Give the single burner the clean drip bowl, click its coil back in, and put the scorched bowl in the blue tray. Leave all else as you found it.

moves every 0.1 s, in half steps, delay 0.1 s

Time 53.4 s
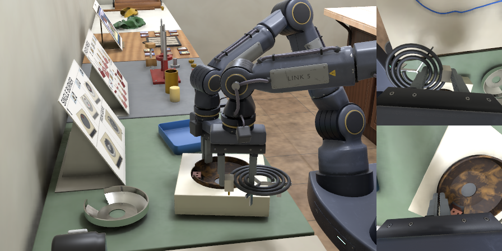C522 R510645538500600500549500413003e571553576 L523624468500600500400500508051e598551450

hold
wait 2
R501478498
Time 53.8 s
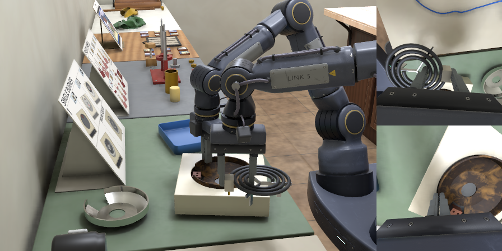C522 R510645538500600500549500413002e571553575 L523624468500600500400500508051e598551450

R501458498
R502442501
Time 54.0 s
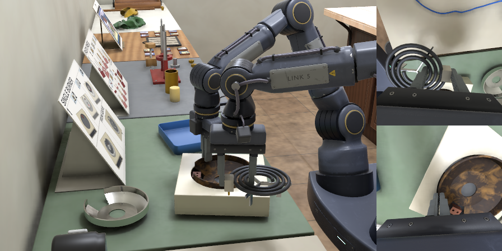C522 R510642538500600500549500413002e571553576 L523624468500600500400500508051e598551450

R501440507
R492450529500492500500
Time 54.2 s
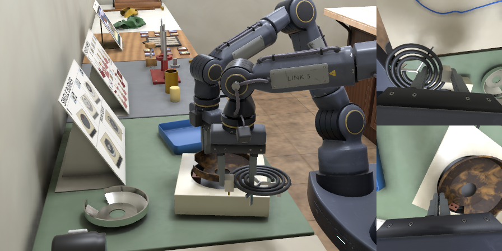C522 R510636538500600500549500413002e573552576 L523624468500600500400500508051e598551450

R481462559500480500500
R466480592498462499500
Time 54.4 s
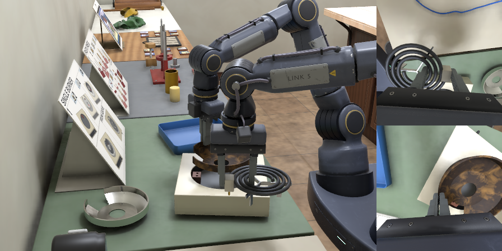C522 R509632542500600501552500415002e575552578 L523624468500600500400500508051e598551450

R453492611500446500500
R449498620500436500500
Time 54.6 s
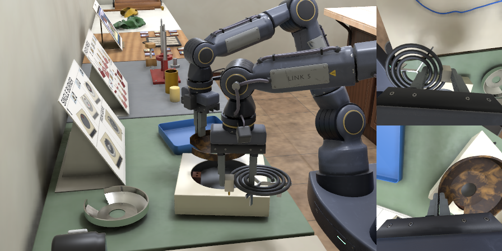C522 R505630552500600500565499424002e575552581 L523624468500600500400500508051e598551450

R450498624500432500500
R455498628500428500500
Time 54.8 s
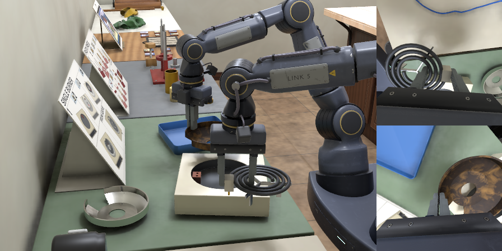C522 R499630565501600500581499442002e574554584 L523624468500600500400500508051e598551450

R457500627501426503500
R463500630501422503500
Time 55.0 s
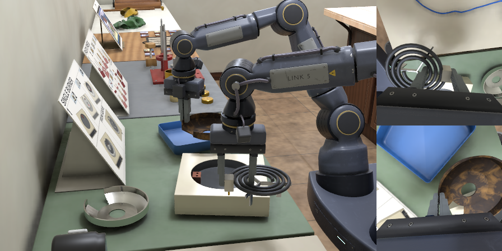C522 R494630578501600500593499464002e571556587 L523624469500600500400500508051e598551450

R467502629502422501500
R478520614500432500500
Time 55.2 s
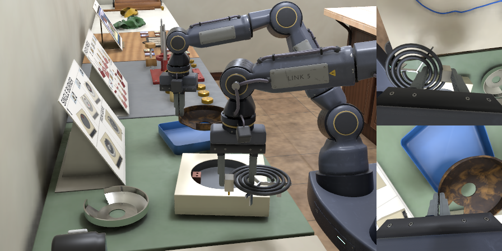C522 R490630592500600500600500492002e569558590 L523624469500600500400500508051e598551450

R487540592500448500500
R495548554502470501500
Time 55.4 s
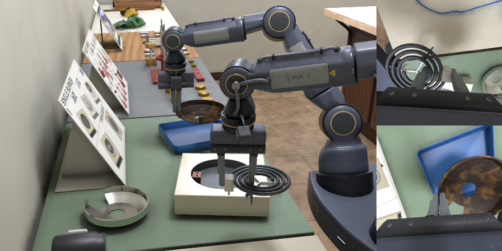C522 R488633604501600500599500514002e566562594 L523624469500600500400500508051e598551450

R500544522502488501500
R501526503
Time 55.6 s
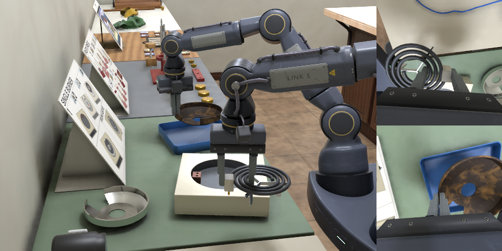C522 R488639609500600500597500523002e564564597 L523624469500600499400500508051e598551450

R503508499
hold
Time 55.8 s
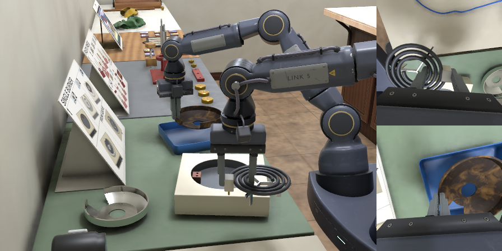C522 R487641609500600500597500524002e563565597 L523624469500600500400500508051e598551450

hold
hold
R501518498500498500500
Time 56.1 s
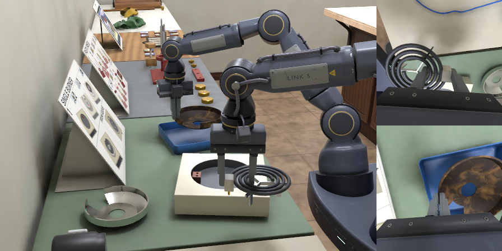C522 R488641609500600500597500523002e563565597 L523624469500600500400500508051e598551450

R501536498
R501546498
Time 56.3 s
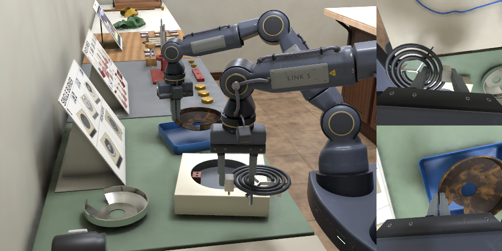C522 R487644609500600500597500524002e563565597 L523624469500600500400500508051e598551450

R503542499
R503536499
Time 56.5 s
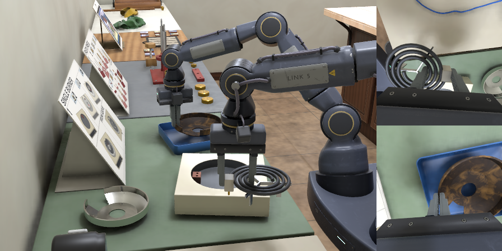C522 R487649609500600500597500524002e562566598 L523624469500600500400500508051e598551450

R503530499
R503516499
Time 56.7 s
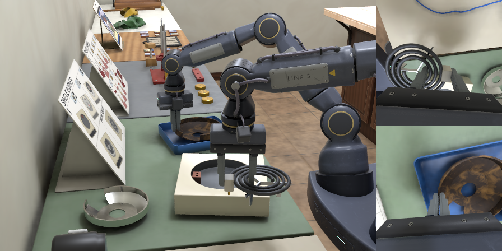C522 R487652609500600500597500524002e561567598 L523624469500600500400500508051e598551450

R503504499
hold
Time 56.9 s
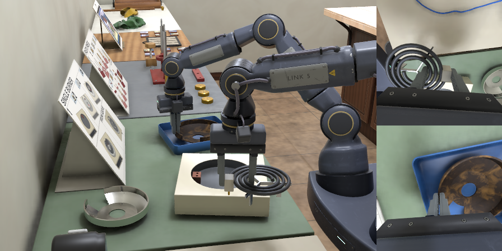C522 R487654609500600500597500524002e560568598 L523624469500600500400500508051e598551450

hold
R503500499500500500514
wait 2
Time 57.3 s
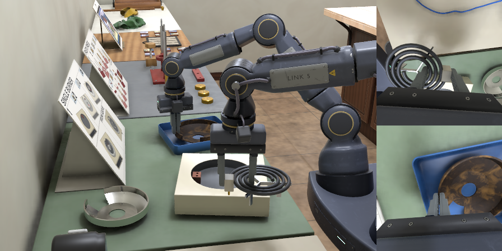C522 R487654609500600500597500524002e560568598 L523624469500600500400500508051e598551450

hold
hold
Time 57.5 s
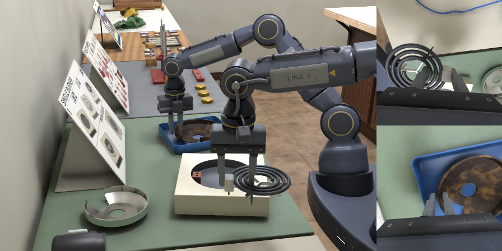C522 R487654609500600500597500524016e560568598 L523624469500600500400500508051e598551450

hold
R503484499
R503460499
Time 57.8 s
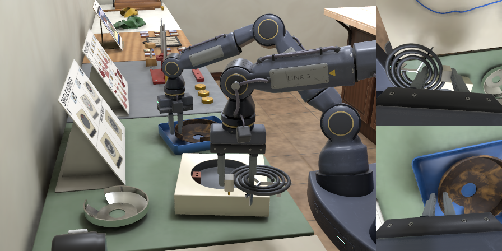C522 R487654609500600500597500524016e560568598 L523624469500600500400500508051e598551450

R500434496
R500414489
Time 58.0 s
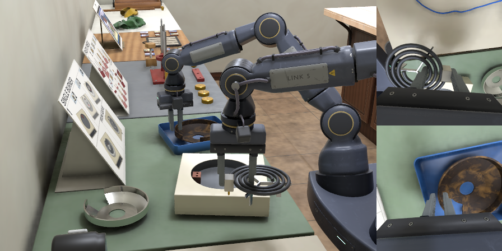C522 R487649609500600500597500524016e561567598 L523624469500600499400500508051e598551450

R497418462500498500500
R490440422500496500500
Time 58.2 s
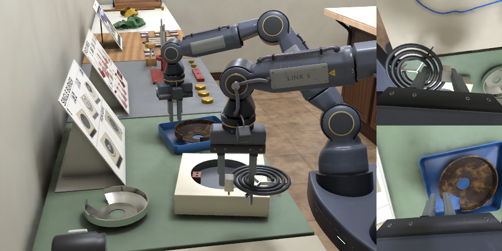C522 R487640607500600500597500524016e563565597 L523624469500600499400500508051e598551450

R484468389500496500500
R481486370500496500500
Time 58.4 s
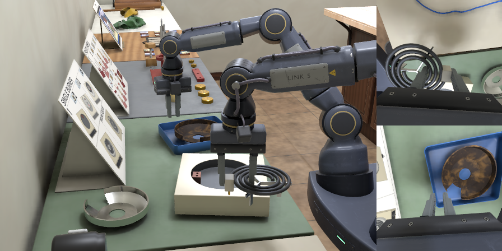C522 R485635598500600500597500526016e563564595 L523624469500600499400500508051e598551450

R481496366500496500500
R481500364500496500500
